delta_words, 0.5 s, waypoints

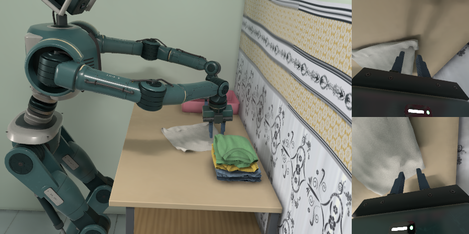R 195 590 1341, 9 98 18, 100 -9 1, 32. L 192 592 1548, 4 97 -24, 100 -4 1, 32. Base. Camera 646, 2 37 93, 100 -6 0

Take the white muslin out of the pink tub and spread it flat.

R left 39 up 93 near 47 tipaway 1 L left 16 up 81 away 34 tipaway 6 tipright 2 B500500500
